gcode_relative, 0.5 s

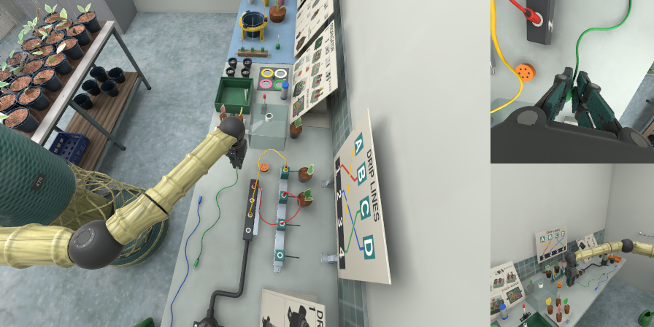R 877 187 84, 0 -3 -100, -99 14 0, 11. Base. Camera 990 -211 913, -9 43 -90, 99 8 -6

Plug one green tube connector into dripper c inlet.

G91 G1 X-2.3 Y-80.9 Z75.8 A-15.3 B1.8 C31.2 S0.4
